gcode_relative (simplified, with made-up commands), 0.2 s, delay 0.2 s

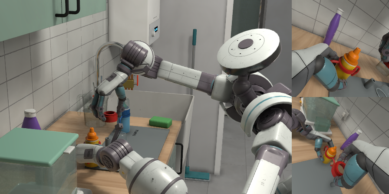R 696 45 175, -1 -2 -100, 90 44 -2, 49, tips 21 22 153, 34 91 154, 9 92 154. L 762 138 48, -9 -85 -52, -100 10 1, 50, tips 21 -22 153, 29 -92 155, 6 -93 155. Base. Camera 658 1563 712, -6 -95 -29, -100 6 2

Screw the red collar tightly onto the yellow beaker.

T1 G91 G1 X21.1 Y31.2 Z-1.0 A-0.1 B0.1 C-2.1 S34.3
T2 G91 G1 X0.0 Y0.0 Z0.0 A0.0 B0.0 C0.0 S35.9
